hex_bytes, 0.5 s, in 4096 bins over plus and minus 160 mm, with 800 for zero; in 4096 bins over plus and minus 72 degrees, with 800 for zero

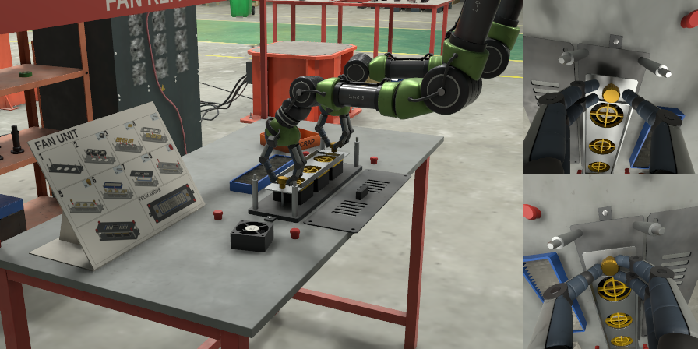R 204 558 1912, 0 100 -1, 87 -1 -50, 14, tips 0 -19 144, 12 15 146, -12 10 144. L 44 556 1610, 0 100 0, -90 0 43, 32, tips 0 25 146, 12 -24 146, -12 -24 147. Base. Camera 647, 0 32 95, 100 1 0

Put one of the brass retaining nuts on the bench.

7FE8088067F87FFA15DA08006A78978009158688008CE84F8027FC8008027FF64DDFE8007A280080086E80980085F800800800800
